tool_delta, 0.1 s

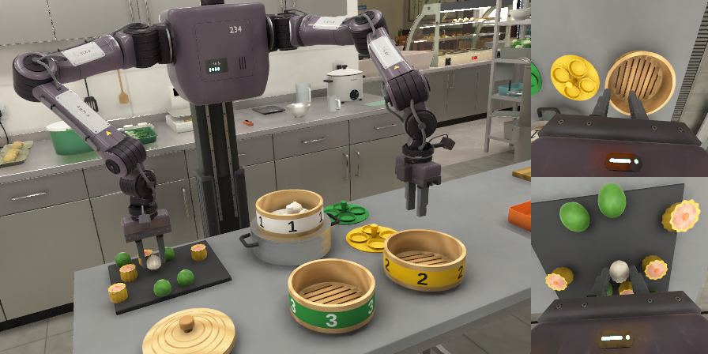R -331 536 974, 0 100 0, -92 0 -38, 36. L 323 440 956, 0 100 0, 30 0 -96, 33. Base. Camera 584, -3 33 94, 100 8 0

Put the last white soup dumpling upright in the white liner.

R499486473500500496499 L500500500 B500500500
